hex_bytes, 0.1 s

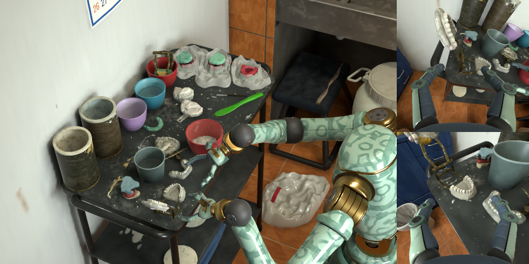R -69 1409 1249, -80 43 -42, -47 1 89, 78, tips 0 -45 97, 0 44 97. L -93 1368 1098, -78 40 47, 41 -23 88, 50, tips 0 31 96, 0 -30 97. Camera 2316, -3 71 71, 100 4 0

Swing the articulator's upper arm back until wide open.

82A7FD7B98008008000FF80080080080080080081A8127BD800800800634800800800800800800
